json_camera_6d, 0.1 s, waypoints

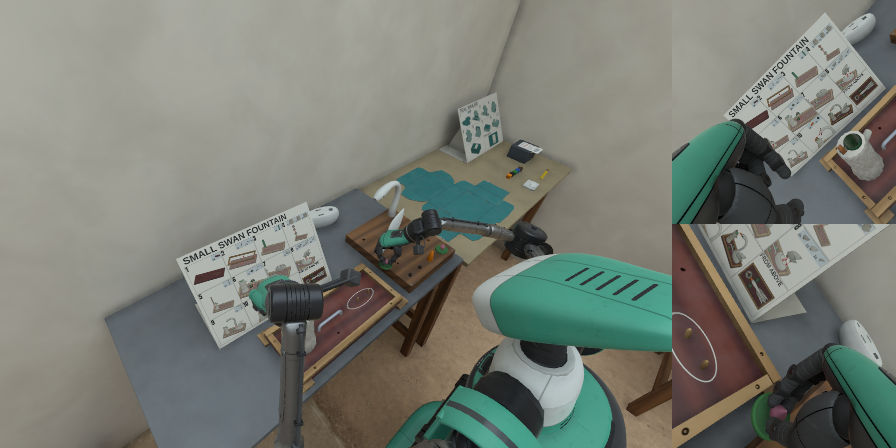R 172 124 1103, -4 74 67, -95 -24 21, 8, tips 15 33 124, 24 55 125, 7 58 126, -10 41 57, -22 41 53. L -100 180 638, -4 73 68, 48 61 -63, 12, tips 15 -28 124, 15 -66 126, 7 -43 74, -10 -40 66, -21 -39 60. Base. Camera 889, 4 -74 -67
{"right": {"position": [0.172, 0.124, 1.103], "rotation": [-0.320, 0.628, -0.710, -0.947, -0.244, 0.210], "gripper": 0.008, "thumb": [0.015, 0.033, 0.124], "index": [0.024, 0.055, 0.125], "middle": [0.007, 0.058, 0.126], "ring": [-0.010, 0.041, 0.057], "little": [-0.022, 0.041, 0.053]}, "left": {"position": [-0.100, 0.180, 0.638], "rotation": [0.879, -0.296, 0.374, 0.475, 0.610, -0.634], "gripper": 0.012, "thumb": [0.015, -0.028, 0.124], "index": [0.015, -0.066, 0.126], "middle": [0.007, -0.043, 0.074], "ring": [-0.010, -0.040, 0.066], "little": [-0.021, -0.039, 0.060]}, "base": [0.000, 0.000, 0.000]}

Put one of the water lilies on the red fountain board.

{"right": {"position": [0.095, 0.161, 1.064], "rotation": [-0.323, 0.620, -0.715, -0.945, -0.248, 0.212], "gripper": 0.000, "thumb": [0.016, 0.045, 0.120], "index": [0.023, 0.049, 0.123], "middle": [0.006, 0.051, 0.123], "ring": [-0.010, 0.041, 0.058], "little": [-0.022, 0.042, 0.051]}, "left": {"position": [-0.100, 0.180, 0.638], "rotation": [0.872, -0.303, 0.384, 0.488, 0.606, -0.629], "gripper": 0.012, "thumb": [0.015, -0.028, 0.124], "index": [0.015, -0.065, 0.126], "middle": [0.007, -0.043, 0.074], "ring": [-0.010, -0.040, 0.066], "little": [-0.021, -0.039, 0.058]}, "base": [0.000, 0.000, 0.000]}
